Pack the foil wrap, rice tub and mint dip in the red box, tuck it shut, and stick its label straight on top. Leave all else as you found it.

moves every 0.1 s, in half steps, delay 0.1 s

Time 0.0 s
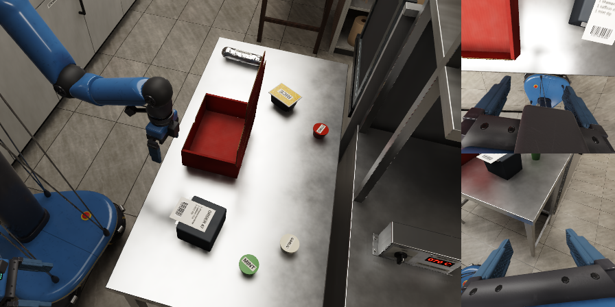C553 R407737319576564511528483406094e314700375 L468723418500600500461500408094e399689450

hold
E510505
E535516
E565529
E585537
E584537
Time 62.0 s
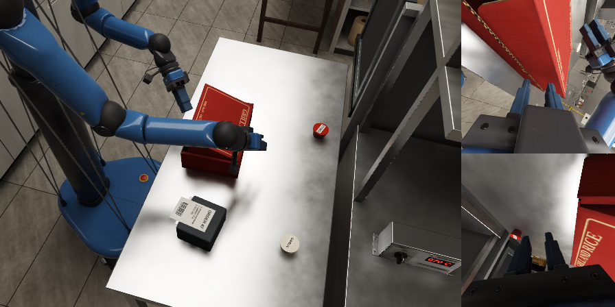C553 R541735433554573540416549525026e430691417 L482729465541564435533423445022e388693542

R469480464442478459500 L568464500513510507500
R465482467439476461500 L572484494513508507500
R463486467435476465500 L559504491510506505500
R465488467431478472500 L539518491506504503500
R465488469430478476500 L512534495
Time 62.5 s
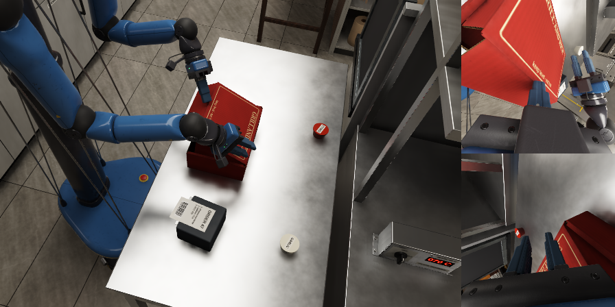C553 R532729423575564516442576471026e409698420 L498721465532573440533432435000e409700529

R463490469428478478500 L490544499
R461492471426478482500 L478550502
R460490473425478486500 L478548500500502500500
R462490473425480488500 L482544498
R462492473423480490500 L486540495
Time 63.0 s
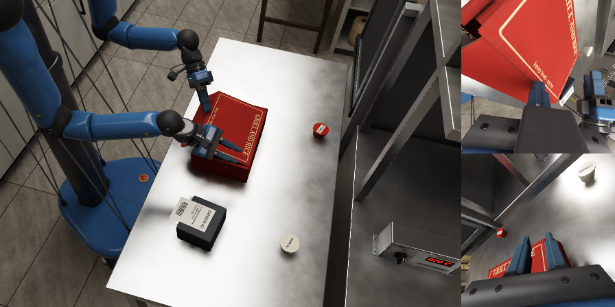C553 R521726415585551492467542416026e392700421 L497732465530574440532433433000e406699530

R462494473421482495500 L488534495
R460492475421484497500 L490528497
R460492475422484499500 L494522497
R458494475420486501500 L496518498
R456494478420488501500 L498510498
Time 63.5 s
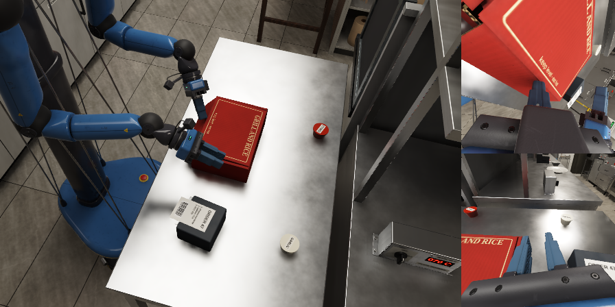C553 R510724408591534475484472405026e377699421 L494741464530574440532433433000e403699532

R456494478420490503500
R454496476420492505500
R452496478420494507500
R450496478418498507500
R448494478422500506500
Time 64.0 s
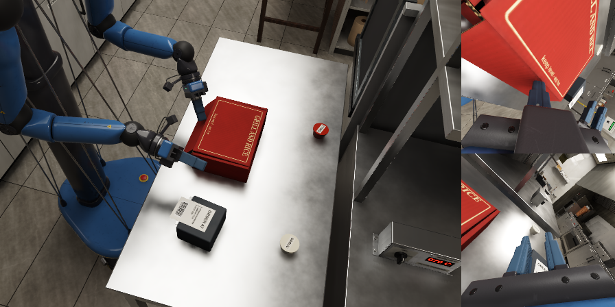C553 R497722402593514465495413451026e365696420 L493742464530574440532433433000e403699532

R456496482438502505500
R467496487456502504500
R483498493476502502500
hold
hold
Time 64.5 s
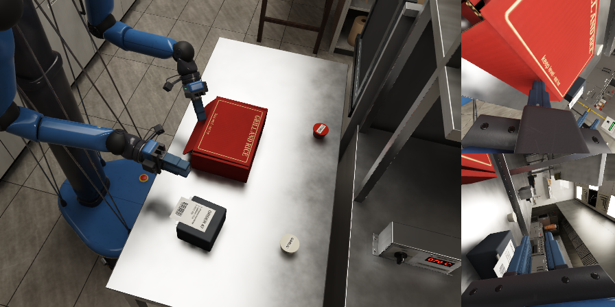C553 R486722398592500460499400499026e358694421 L493742464530574440532433433000e403699532

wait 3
R502502500
hold
R502500500
hold
hold
L502478500
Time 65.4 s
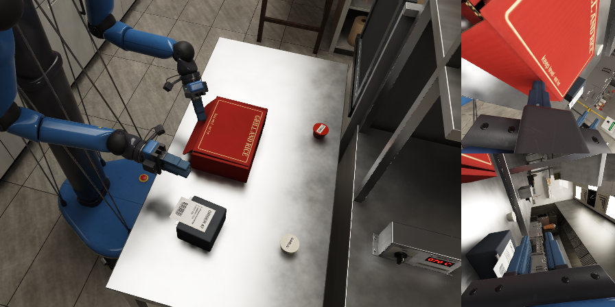C553 R487722398592499460499400500026e358694421 L493742464530574440532433433000e403699532

L504454500
L516438505502506500500
L533432509502514502500
L560440517502522502500
L582454523504528502500
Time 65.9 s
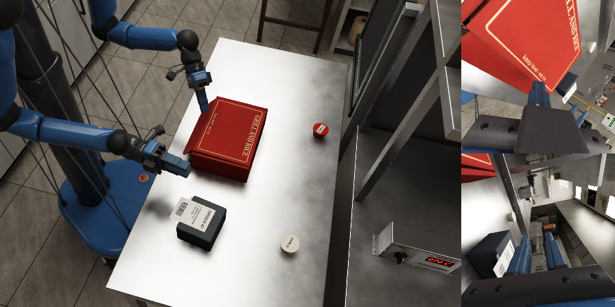C553 R487722398592499460499400499026e358694421 L497730465527575439529434431000e408700529

L595472528504530502500
L601488530504532502500
L601502530502532502500
L599512530502530500500
L597518530502526500500
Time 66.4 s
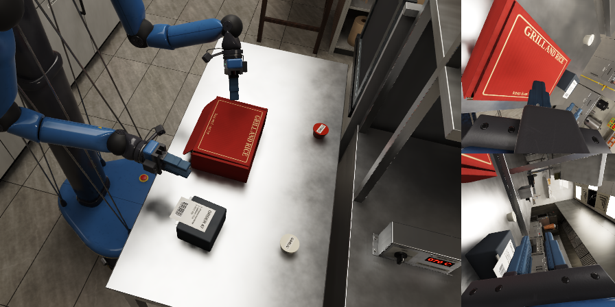C553 R487722398592500460499400499026e358694421 L523723472507577436509436424000e441697522

L595522530500524500500
L591524531500520498500
L587524531502516498500
L573522528502510500500
L556516521
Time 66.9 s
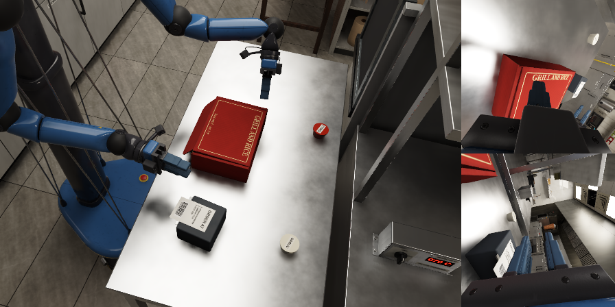C553 R487722398592500460499400499026e358694421 L549729481493576436491435424000e473682523

L533510513
hold
hold
hold
hold
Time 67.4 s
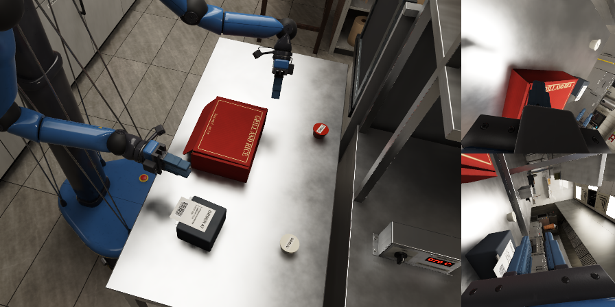C553 R487722398592500460499400499026e358694421 L557732484492577436490436424000e482674524

hold
B499499500
B493495500
B483487500
R494498497500500500500 L494496499 B474480501
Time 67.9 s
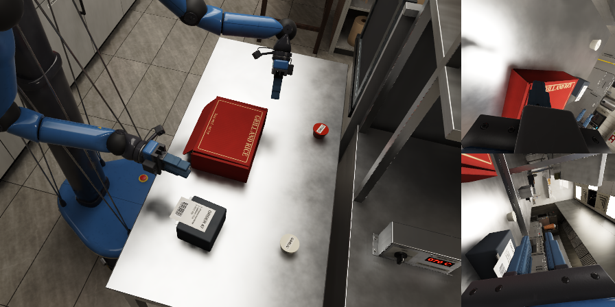C553 R486722398592500460500400500026e357694420 L556732483492577436491436424000e481674523

R488496495 B467475501
L490490495 B464473501
B464473501
B468476501
B475481501
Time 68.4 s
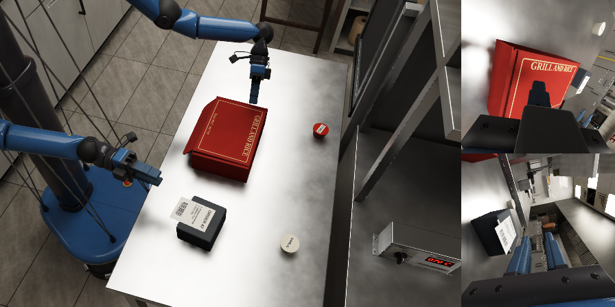C553 R465722389592500460499400499026e337694412 L534731475493577437490436424000e461674515

B485489500
hold
hold
hold
hold
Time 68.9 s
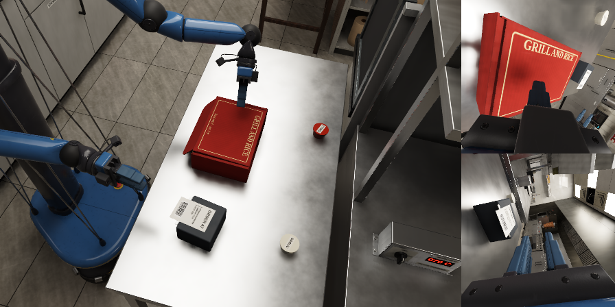C553 R457722386592500461499400500026e328694409 L526732472493577437491436424000e452674512

hold
hold
hold
hold
hold
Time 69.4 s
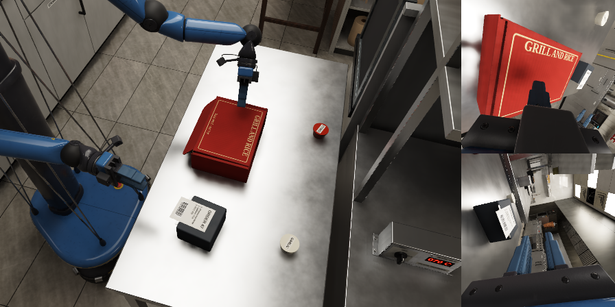C553 R457722386592500460499400499026e328694409 L526731472492577437491436424000e452674512

hold
R512506499
R524514496
R538520493
R546524494
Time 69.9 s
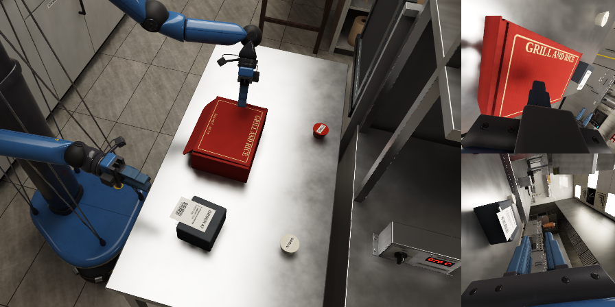C553 R460723386592500461500400500026e331695409 L526732472492577436491436424000e452674512

R542522497
R530516498498498502500
R514510497
R502502498500500500500
hold
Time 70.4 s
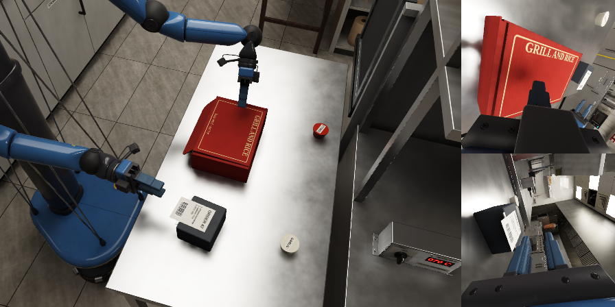C553 R469728385592500461500400501026e341698409 L527732472492577436491436424000e452674512

hold
hold
hold
R500504504520502494504 L488498497500500500540
R498508506543506489500 L471496492498498500540
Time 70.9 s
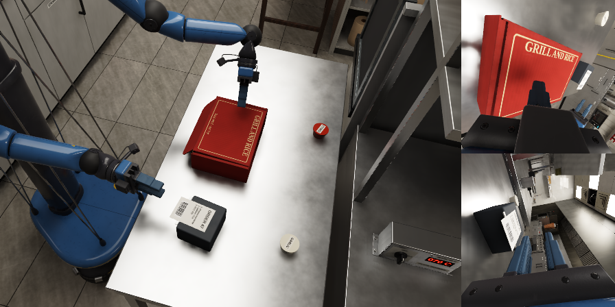C553 R469728385592500461500400500026e341698409 L526732472492577436491436424000e452674512

R494512506563508483500 L455494486498494500540
R492514505577512480500 L442490481496492500540
R492516503583516479500 L434490477494490500540
R494514500583520479500 L430492475494488500532
R494514500581522480500 L430494475492488501500
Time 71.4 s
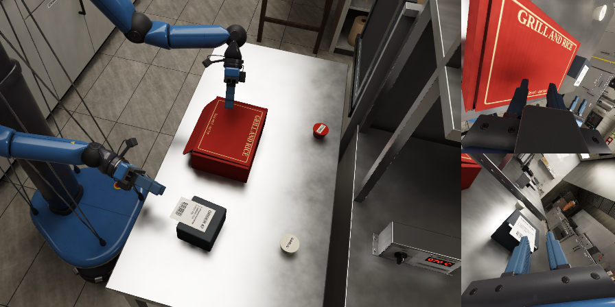C553 R468732386589511455481420444030e341698408 L514730468496575434495434425042e436686511

R492512501581524480500 L432496475490488501500
R492510501581526482500 L432498475490486501500
R492508503579528484500 L430500475492486501500
R491508507579530484500 L430500475492486501500
R491510509577532484500 L432500473490486499500
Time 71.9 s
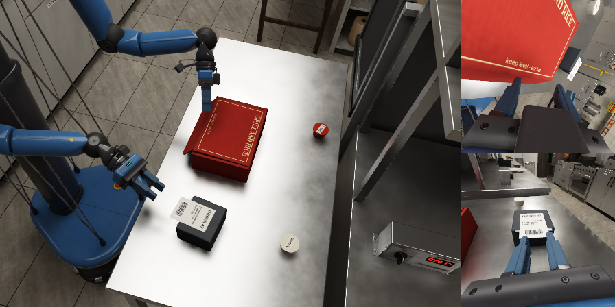C553 R466735386581532451453486413030e341698407 L495729462505570429505429430059e412697511

R493510509577534486500 L432502475490486499500
R493510509575536488500 L432502477490488499500
R493510509573538488500 L432502477490488499500
R493510509573540488500 L432504475492488499500
R491510507573542490500 L430504477492488499500
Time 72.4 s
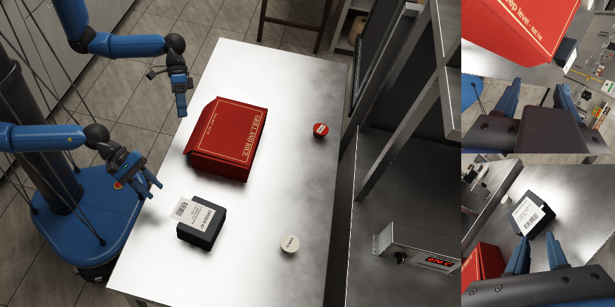C553 R464738389572556458431550448030e342698408 L475729455516564425513423438059e388700513

R491508509572546492500 L432504477492490499500
R493506509570548494500 L436504479492492499500
R493504507568550495500 L442504481494492498500
R493504507566552497500 L455504486496494498500
R494502506566552499500 L469502490496496498500
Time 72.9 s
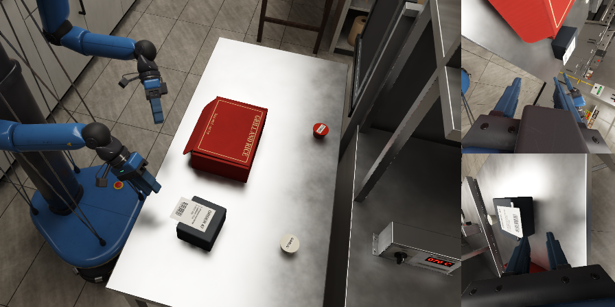C553 R461740391561574473429567524030e345699410 L457731449524559423518419444059e368698520

R493504509566554501500 L486500495
R491504513566554503500
R493502515565554505500
R493502515563554507500
R491502515563556509500
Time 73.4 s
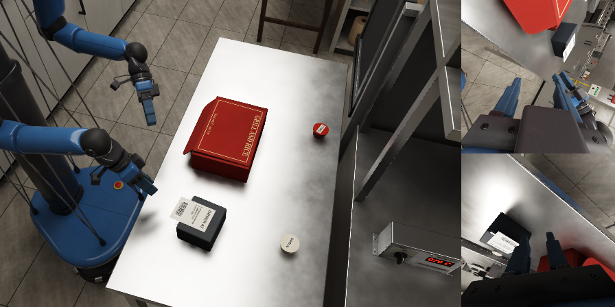C553 R459741394552585495460529587030e350700411 L453731448526557422518418446059e364696523

R489502515563556511500
R489502517561554515500
R489500517562554519500
R491500515562556521500
R491500513560556523500
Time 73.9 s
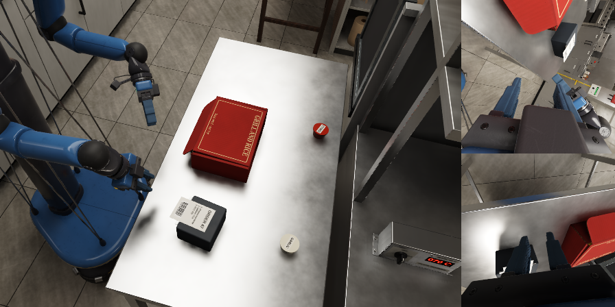C553 R457741398546586522512470595030e354700411 L453731448526557422518418446059e364696523

R489500513560554525500
R489498513558554527500
R489498513559552531500
R487496513559550533500
R487496513559550535500
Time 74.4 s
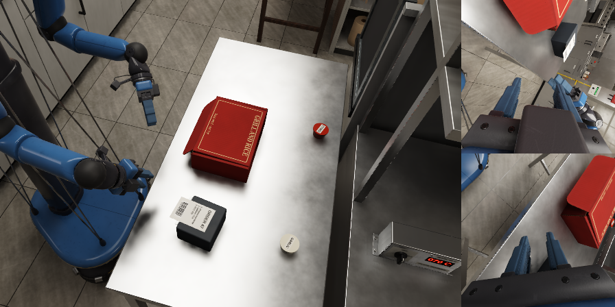C553 R454741402543578546564438545030e357700411 L453731448526557422518418446059e364696523

R487496515559548535500
R487494515559546537500
R485494515559544541500
R483494515560542543500
R483492515560540545500
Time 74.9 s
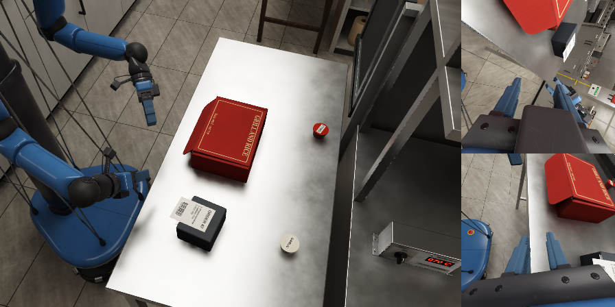C553 R450740406544560567589460477030e358700411 L453731448526557422518418446059e364696523

R483492515560538545500
R485494515558534544500
R487496513547526536500
R491498509534518527500
R494498504517510515500
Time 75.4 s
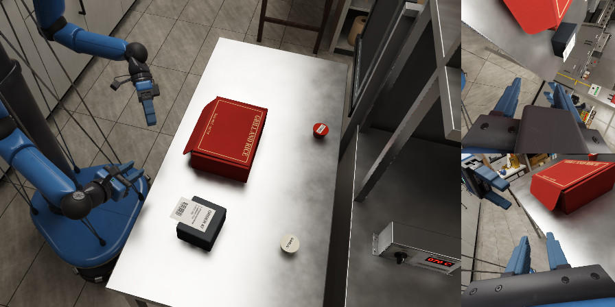C553 R446738410548539578579520442030e356700413 L453731448526557422518418446059e364696523

hold
R500500500500500500500
R500500500
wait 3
R498498500
hold
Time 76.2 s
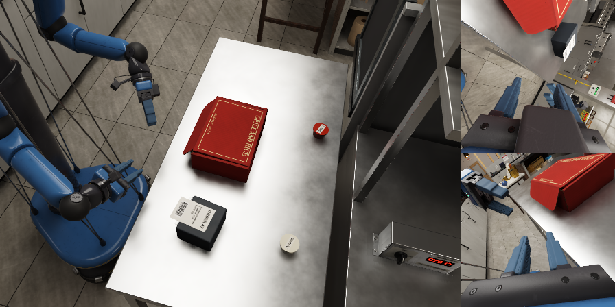C553 R445738410549536579575529440030e355700413 L453731448526557422518418446059e364696523

hold
hold
B502499504
B509498517
B519497534
B527496547
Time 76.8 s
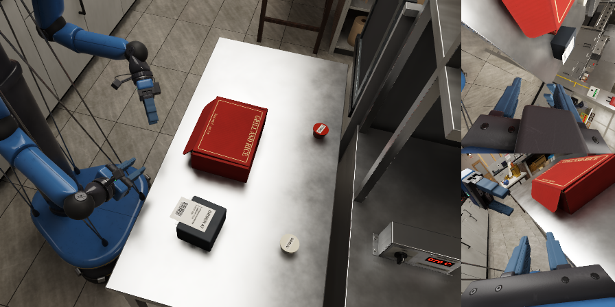C553 R448737413547536581577529443030e358700413 L455730450529557423520418447059e364696522

B531495554
B531495554
B526496546
B517498532
B507499515
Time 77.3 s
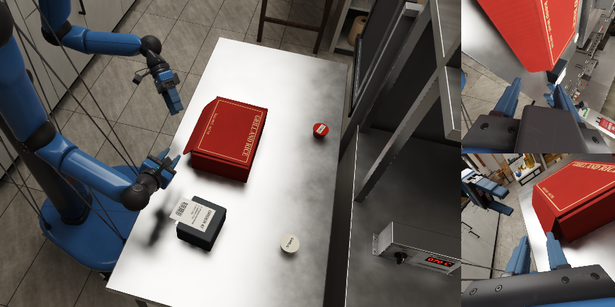C553 R474738425530536588586530458030e383700408 L473731463542557430530418451059e368696517

hold
hold
hold
R504502499
hold
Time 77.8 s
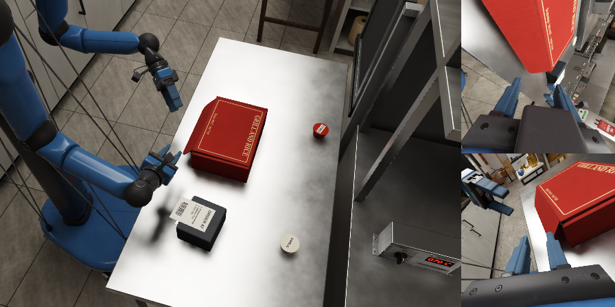C553 R473738427529536588587529459030e385700409 L472731465544557430530418452059e368696517

hold
hold
hold
hold
R503520507
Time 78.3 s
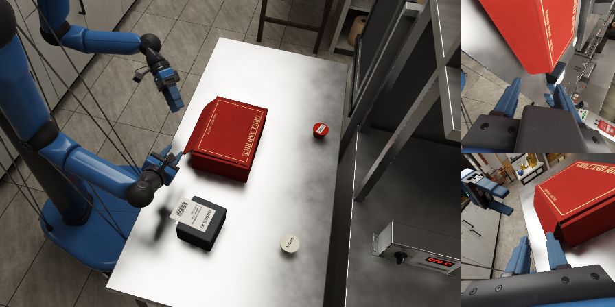C553 R473738427529536588587529459030e386700408 L473731465543557430530418452059e368696517

R508542513
R512554516
R511558518
R508552524500500500500
R510540528
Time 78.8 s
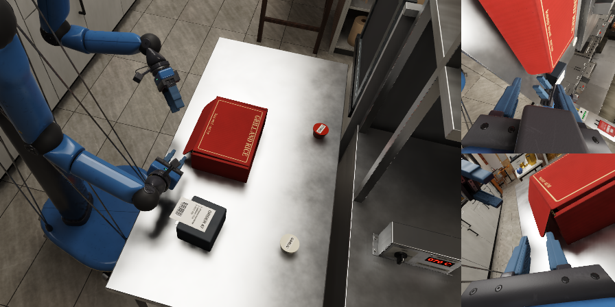C553 R476751431529536589587529460030e389700407 L473731465543557430530418452059e368696517

R509528530
R509518532
R511512532500500500500
R509510530
R503498519503500507500
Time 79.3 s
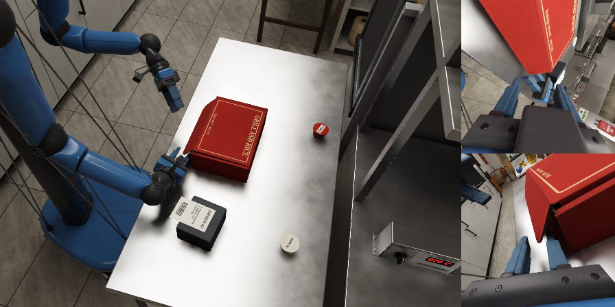C553 R479757440529536589587529460030e392700405 L473731465543557430530418452059e368696517

R497484508506498513500
R495474503509496520500
R494468501512496524500
R496466499514496527500
R498468502516496529500
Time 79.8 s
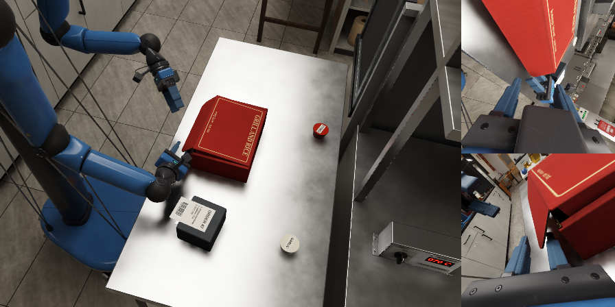C553 R478751442521532592581547465030e394700405 L473731465543557430530418452059e368696517

R498468502515496531500
R498470500515496531500
R500472500515496531500
R500476500517496531500
R502476498515496531500
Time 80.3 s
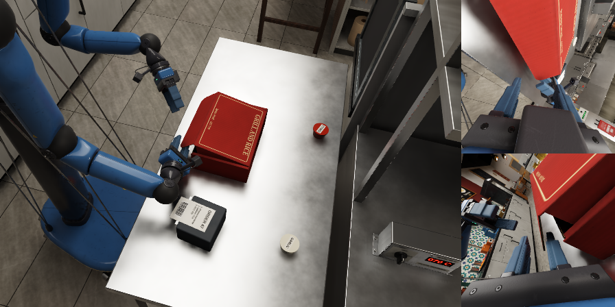C553 R478743442509523597564573477030e399700404 L473731465543557430530418452059e368696517

R504476499514496529500
R504482499510498524500
R500488498507498517500
R500492500505500509500
hold
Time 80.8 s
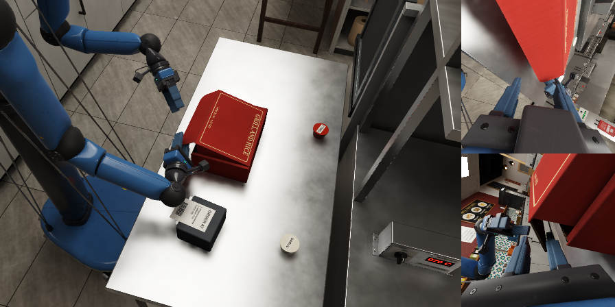C553 R478738442503514599547587486030e405699402 L473731465543557430530418452059e368696517

hold
hold
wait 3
R502500500
hold
R500500500
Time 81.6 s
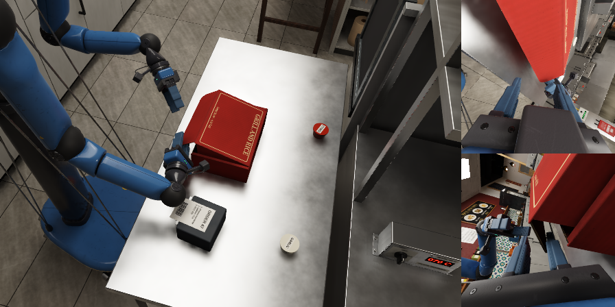C553 R479738442503513599547587487030e405699402 L473731465543557430530418452059e368696517

hold
R500500500500500500470
hold
hold
hold
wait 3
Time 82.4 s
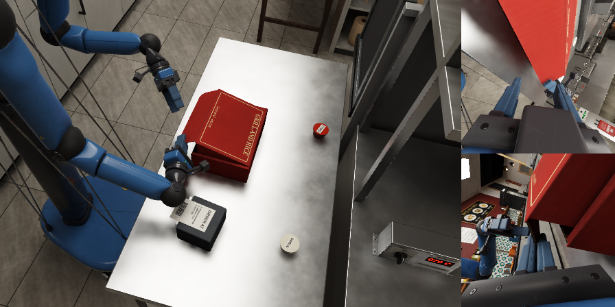C553 R479738442503513599547587487006e405699402 L473731465543557430530418452059e368696517

hold
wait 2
R506488499499500494500 L513498496
R513476496496500485500 L526496492
R521468493495500481500 L534494489
R526466492493500479500 L536494490
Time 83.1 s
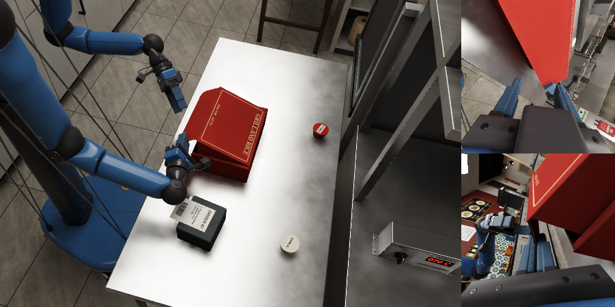C553 R480735441504515599553583485006e405699402 L476730464543557430530418452059e371697517

R530466491493500479500 L536494490
R532468491495500479500 L536492490
R530472493495500481500 L534494489
R525478494496500485500 L528496492
R515488496497500491500 L515496496
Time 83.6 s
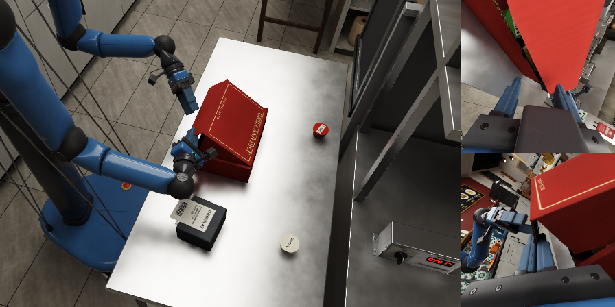C553 R488726439508520598568571481006e407699401 L486729461543557430530418452059e381699515

L504498499
hold
hold
R500504502499500496500 L502512498
R498508502497500491500 L505522497500498500500
R498512502497500491500 L507524497
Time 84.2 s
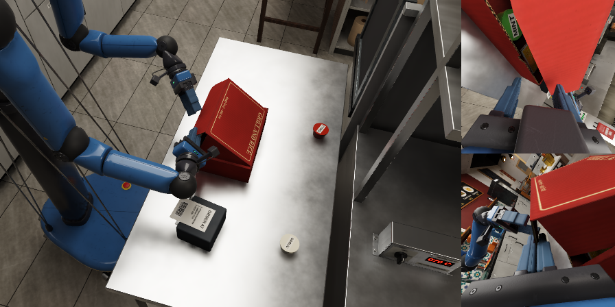C553 R489726438508520598570568480006e409699401 L488730460543557430530418452059e384700515

R498510502497500491500 L507524497502498500500
L504514499
R498500502
L500504498
hold
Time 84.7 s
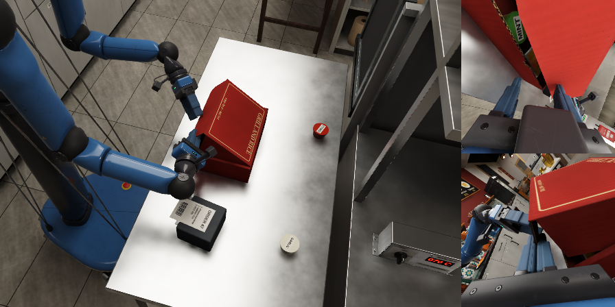C553 R489728439509521597574564479006e408699401 L489734459545557431531418452060e384700515

R500500500
hold
hold
hold
R500500500
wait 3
R500500500500500500510
R500500500500500500509
hold
L502502498500500500500
